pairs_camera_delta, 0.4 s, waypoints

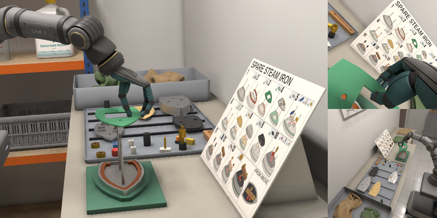R -65 7 1202, 2 97 23, 100 -4 7, 16, tips 12 24 104, 17 52 105, 3 52 105. Base. Camera 467, -4 -97 -24

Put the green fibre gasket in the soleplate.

position x=+0 y=+15 z=-5 rotation rx=-0.1 ry=+0.1 rz=+0.0 grip=-15 thumb thumb_x=+3 thumb_y=+23 thumb_z=-9 index index_x=+0 index_y=-17 index_z=-7 middle middle_x=+0 middle_y=-7 middle_z=-3 | base forward=+0 left=+0 turn_left=+0.0
